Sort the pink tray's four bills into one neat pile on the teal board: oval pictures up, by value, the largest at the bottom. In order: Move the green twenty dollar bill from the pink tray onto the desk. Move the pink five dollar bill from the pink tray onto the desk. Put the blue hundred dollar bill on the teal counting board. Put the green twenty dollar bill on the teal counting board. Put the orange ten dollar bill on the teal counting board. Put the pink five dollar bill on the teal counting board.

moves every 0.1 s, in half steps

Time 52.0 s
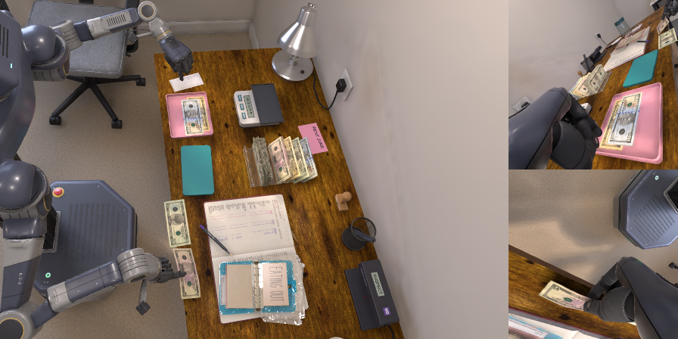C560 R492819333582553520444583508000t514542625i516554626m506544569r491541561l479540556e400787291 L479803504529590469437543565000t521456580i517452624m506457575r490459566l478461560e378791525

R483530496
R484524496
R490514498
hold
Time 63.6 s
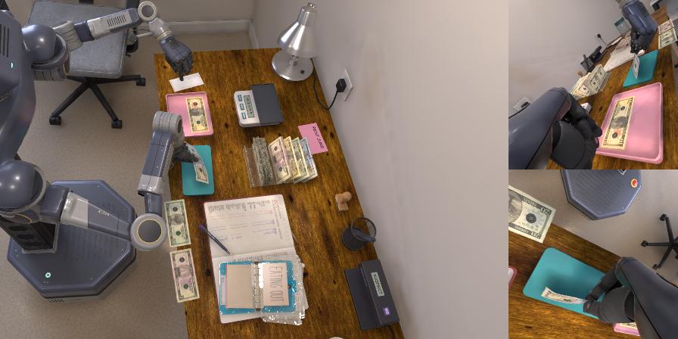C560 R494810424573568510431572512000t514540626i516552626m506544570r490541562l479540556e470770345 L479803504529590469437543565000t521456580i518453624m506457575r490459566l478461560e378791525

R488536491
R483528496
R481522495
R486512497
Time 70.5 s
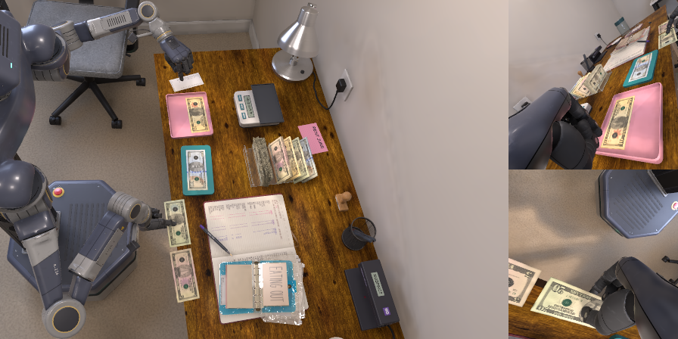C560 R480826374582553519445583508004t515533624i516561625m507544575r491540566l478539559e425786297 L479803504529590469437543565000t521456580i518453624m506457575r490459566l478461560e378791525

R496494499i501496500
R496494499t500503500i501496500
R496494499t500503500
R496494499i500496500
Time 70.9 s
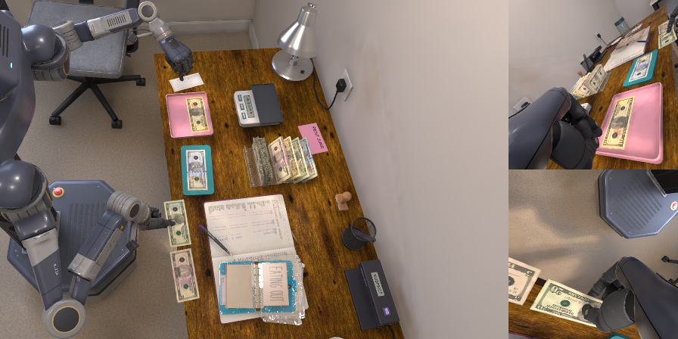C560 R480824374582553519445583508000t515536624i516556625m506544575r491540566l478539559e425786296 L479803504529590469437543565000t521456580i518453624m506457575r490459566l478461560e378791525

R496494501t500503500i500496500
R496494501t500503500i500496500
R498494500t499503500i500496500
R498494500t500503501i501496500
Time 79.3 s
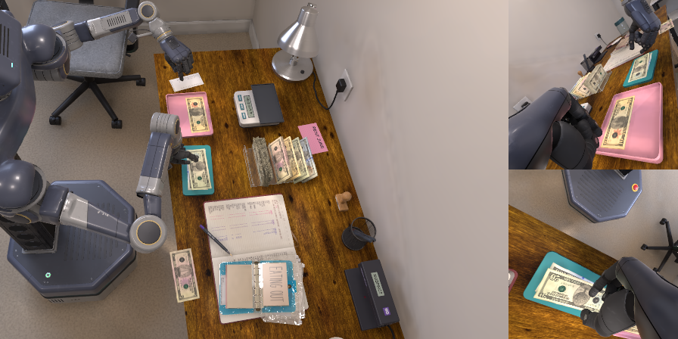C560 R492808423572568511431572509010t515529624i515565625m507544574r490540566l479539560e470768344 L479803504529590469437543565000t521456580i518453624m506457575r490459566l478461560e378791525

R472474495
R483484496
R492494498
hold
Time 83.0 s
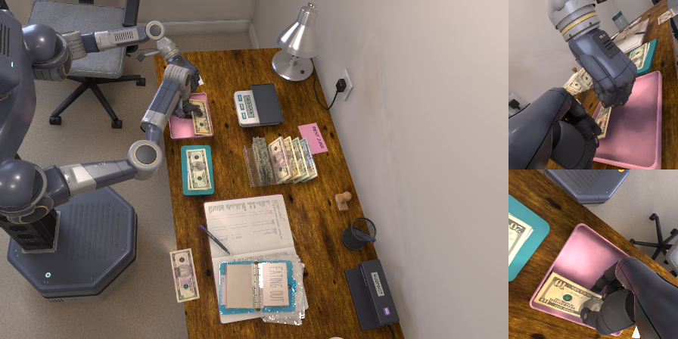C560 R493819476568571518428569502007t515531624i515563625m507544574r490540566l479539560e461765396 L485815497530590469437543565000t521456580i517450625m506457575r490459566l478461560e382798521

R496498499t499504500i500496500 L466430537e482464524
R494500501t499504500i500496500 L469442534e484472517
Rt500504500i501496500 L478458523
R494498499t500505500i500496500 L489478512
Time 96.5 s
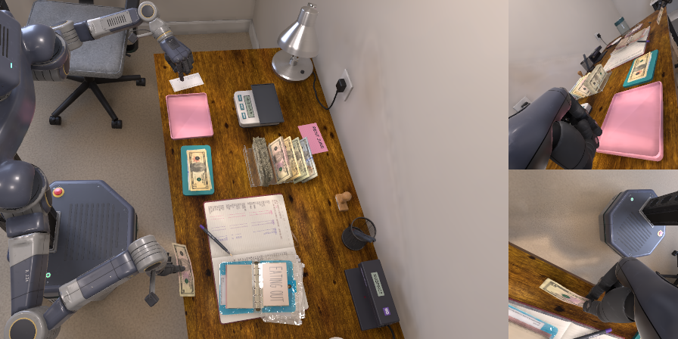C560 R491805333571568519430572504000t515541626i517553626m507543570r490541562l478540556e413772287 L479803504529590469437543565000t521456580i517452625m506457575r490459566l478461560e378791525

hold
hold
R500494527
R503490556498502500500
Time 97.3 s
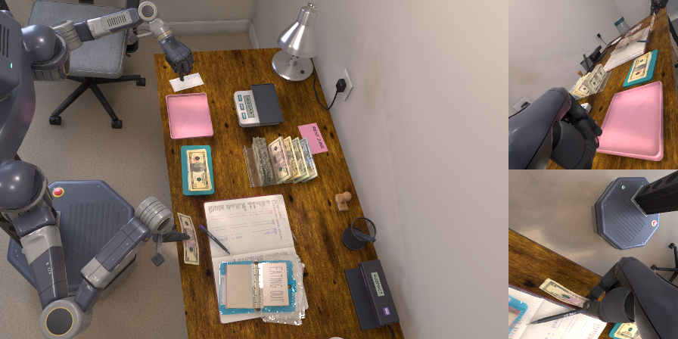C560 R493801359571568517430571505000t515541626i517553626m507543570r490541562l478540556e431768293 L479803504529591469437543565000t521456580i517452625m506457575r490459566l478461560e378791525

R505488608500504500500
R505490606
R505494608500502498500e582480569
R505498608502502499500e576478578
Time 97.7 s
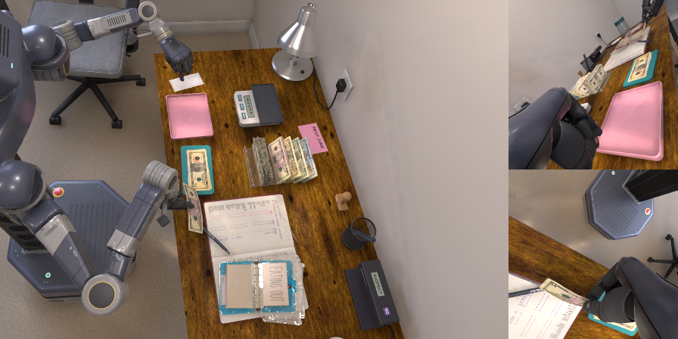C560 R494800383572568515430572506000t515541626i517553626m507543570r490541562l478540556e451765306 L479803504529591469437543565000t521456580i517452625m506457575r490459566l478461560e378791525

R505502606502502500500
R505506606500504500500
R505510606500504498500
R504512604
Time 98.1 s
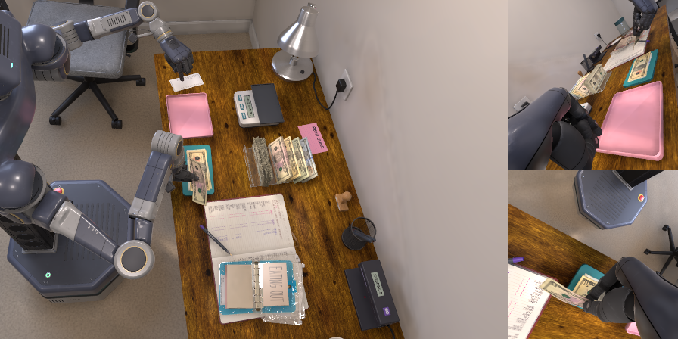C560 R496801406572568513431572508000t515541626i517553626m507543570r490541562l478540556e465763326 L479804504529591469437543565000t521456580i517452625m506457575r490459566l478461560e378791525

R503518589502502500500
R503524573e520500569
R501534554
R499540537500500498500
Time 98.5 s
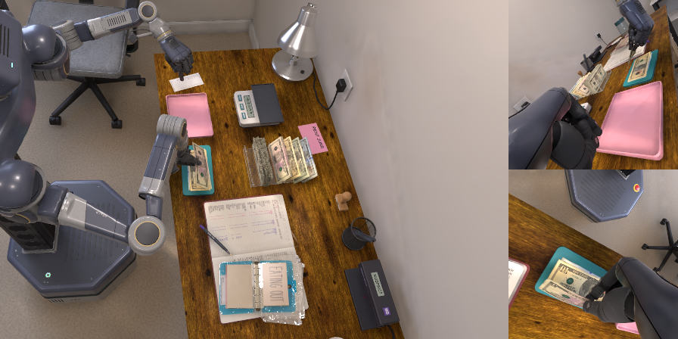C560 R497808422572569512430571509000t515541626i517553626m507543570r490541562l478540556e470763342 L479804504529590469437543565000t521456580i517452625m506457575r490459566l478461560e378791525

R494542517
R487538503
R481530495
R479524495
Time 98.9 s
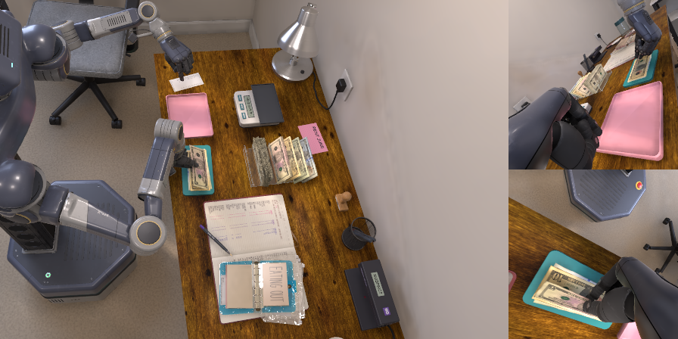C560 R494816423572568512431572509000t515541626i517553626m507543570r490541562l478540556e470768343 L479803504529590469437543565000t521456580i517452625m506457575r490459566l478461560e378791525

R486512497
hold
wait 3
R499498496
hold
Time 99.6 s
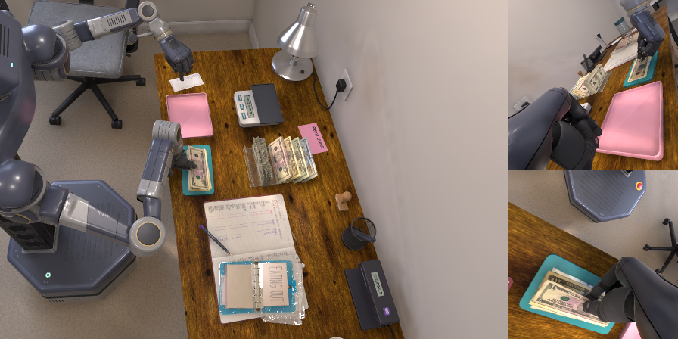C560 R493817423572568512431572509000t515541626i517553626m507543570r490541562l478540556e469769343 L479803504529590469437543565000t521456580i517452625m506457575r490459566l478461560e378791525

hold
hold
R500496498
R502492499
R506490499t500504499i500496499m500500501r500499501l501499501
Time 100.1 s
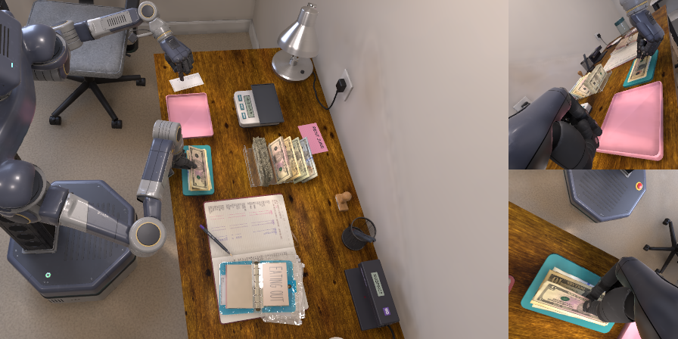C560 R494816423572568512431572509000t515541626i517553626m507543570r490541562l478540556e469769343 L479803504529590469437543565000t521456580i517452625m506457575r490459566l478461560e378791525

R507490498t500501499i500499499m500500503r500499503l501499503
R507490498t500491499i499510500m500500504r500498503l501499503
R505492497t500498499i500502500m500500504r500500502l500500502
R505494497t500490499i499510499r500500502l500500502
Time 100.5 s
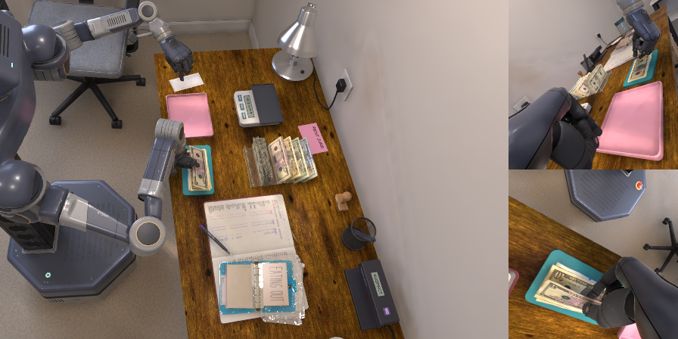C560 R496814422572568512431571509000t515537625i516558626m507543573r491540565l479539558e470768343 L479803504529590469437543565000t521456580i517452625m506457575r490459566l478461560e378791525

R503494497t500492499i499507499
R500496498l500500501
Rt500496500
hold
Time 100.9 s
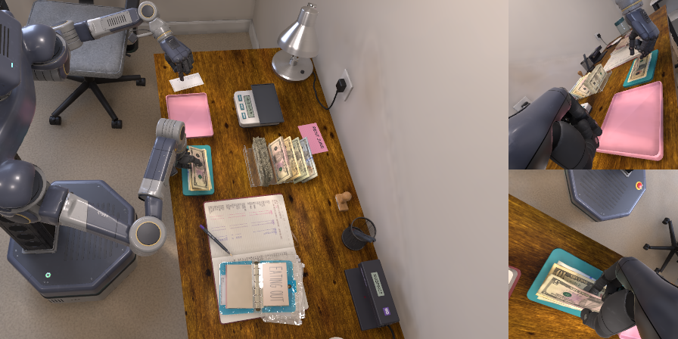C560 R496814422572568512431571509010t515529624i515564625m507543575r491540566l479539560e470767343 L479803504529590469437543565000t521456580i517452625m506457575r490459566l478461560e378791525

hold
R493486496
R485474494
R479470495
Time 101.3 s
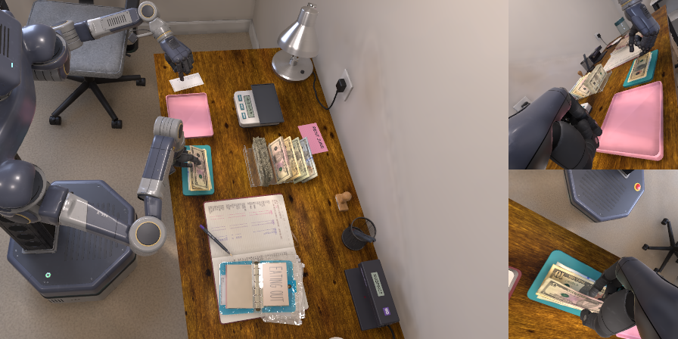C560 R494810422572568512431572509010t515528624i515565625m507543575r491540566l479539560e470766343 L479803504529590469437543565000t521456580i517452625m506457575r490459566l478461560e378791525

R477470494e503482497
R475472494
R473474493
R483484496
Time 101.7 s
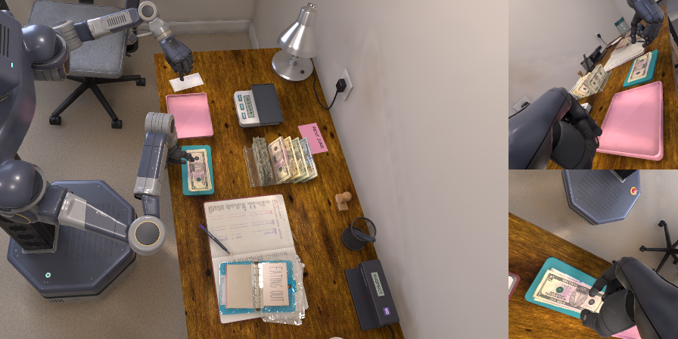C560 R489805421572568512431572509010t515528624i515565625m507543575r491540566l479539560e470763342 L479803504529590469437543565000t521456580i517452625m506457575r490459566l478461560e378791525

R495494497
hold
hold
R491490479499500504500t500494500i500506500 L477484494
R482480456499498506500t500495500i500505500 L455466489
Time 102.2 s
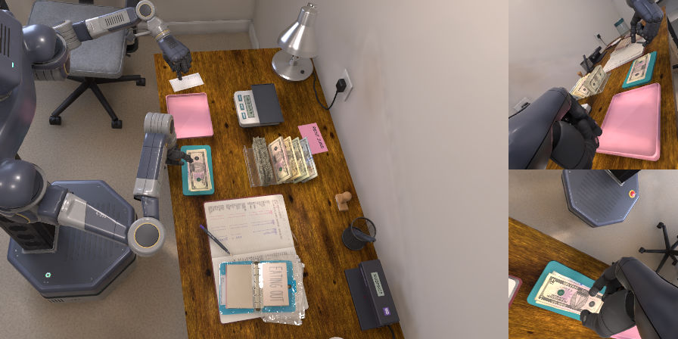C560 R488803418571570512429570509014t515526624i515567625m507543575r491540566l479539560e470763341 L476801504529590469437543565000t521456580i517452625m506457575r490459566l478461560e377791525

R476470439500498510500t500488500i500513500 L440454483e454492495
R473464425499498512500t500496500i499504500 L434450482e450488494
R472462419497496514500t500490500i499510500e479484435 L444458486e459492492
R470464419496496516500t500497500i500503500e474462430 L457470490500500500500e473494493
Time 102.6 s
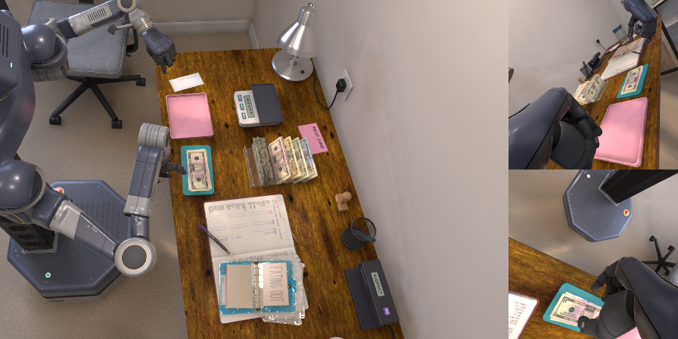C560 R482796402564576513423564506028t515517624i515577625m507543575r491540566l479539560e466761328 L464792501530590470437543565000t521456580i517452625m506457575r490459566l478461560e367789523

R473466424497498514500t500489500i500511500e470454429 L477484492
R474468430497498512500t500497500i500502500e468452439
R479474443497498512500t500490500i500509500e471464450
R487482462498498508500t500485500i500514500e477468468
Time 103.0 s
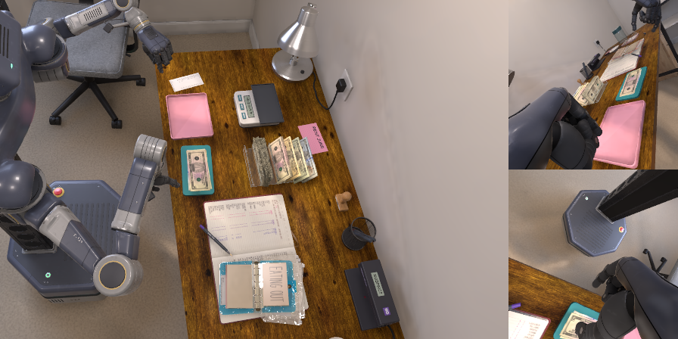C560 R476790389557581513418557504040t515509625i515585625m507543575r491540566l479539560e459752314 L462791500530590470437543565000t521456580i517452625m506457575r490459566l478461560e365789523

R493490480t501479499i501522499e489480487
Rt501482498e496494493
Ri500509498
Rt500496499i500502499 L498498500
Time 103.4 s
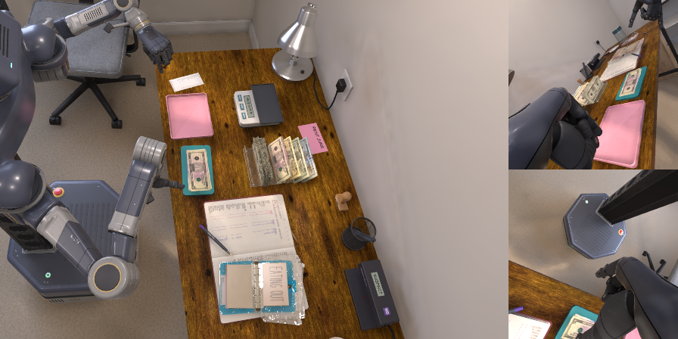C560 R476789387556582512418556503070t515488623i515604624m507543575r491540566l479539560e457749312 L462791500530590469437543565000t521456580i517452625m506457575r490459566l478461560e365789523

hold
hold
hold
hold
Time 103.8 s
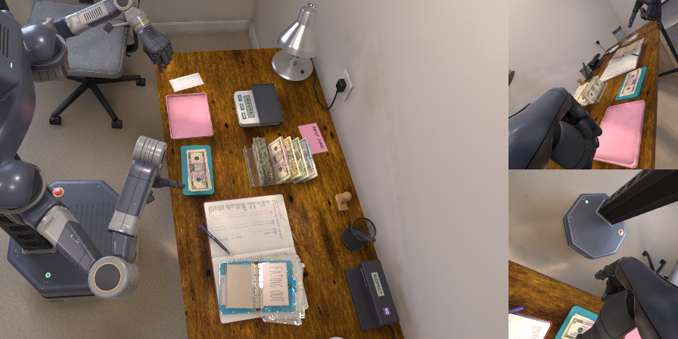C560 R476789387556582512417556503069t515488623i515601625m507543575r491540566l479539560e457749312 L462791500530590469437543565000t521456580i517452625m506457575r490459566l478461560e365789523

hold
hold
hold
hold
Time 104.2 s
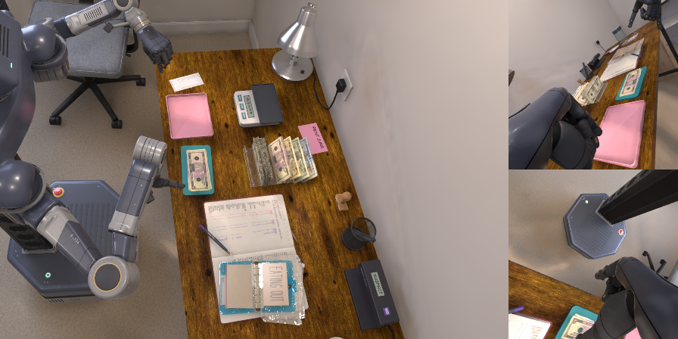C560 R476789387556582512418556503069t515488623i515601625m507543575r491540566l479539560e457749312 L462791500530590469437543565000t521456580i517452625m506457575r490459566l478461560e365789523

hold
hold
hold
hold
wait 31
done
